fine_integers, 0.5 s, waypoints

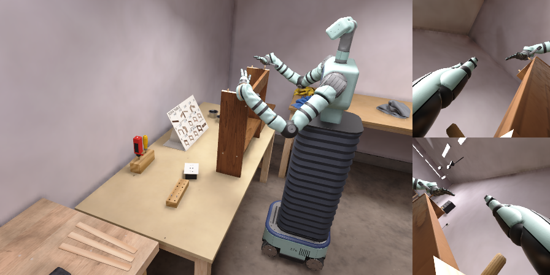R 482 -209 1282, 29 74 -61, 21 57 79, 24, tips 46 87 63, 22 118 84, 4 129 86. L 480 215 1281, 27 -74 -61, -20 58 -79, 25, tips 46 -87 62, 23 -120 81, 3 -129 86. Base. Camera 145 1764 1787, 29 -83 -47, -94 -35 4
48221,-20886,128167,4843,26324,12943,2385,4641,8716,6296,2197,11846,8413,372,12874,8581,47967,21521,128055,-4544,26516,-12972,2466,4646,-8721,6215,2284,-11999,8148,347,-12896,8586,0,0,0

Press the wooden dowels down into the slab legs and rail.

46295,-20787,126187,4787,26376,13023,2430,4547,8725,6306,2217,12071,8071,365,12858,8607,46805,21552,126095,-4488,26655,-12952,2502,4646,-8717,6219,2291,-12000,8144,340,-12894,8589,8,-3,-1
